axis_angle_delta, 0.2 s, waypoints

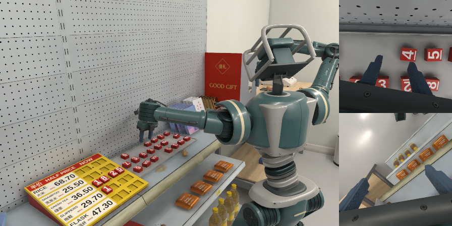R 347 -231 1262, 0 0 -100, 0 100 0, 110. L 541 422 985, 26 11 -96, 33 -94 -1, 50. Base. Camera -777 798 1561, 89 -35 -30, -38 -92 -4

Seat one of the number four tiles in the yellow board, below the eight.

left position: 2.6 -1.8 -0.4; rotation: -0.09 -0.33 0.94 5.3
base: 0.0 0.0 0.0
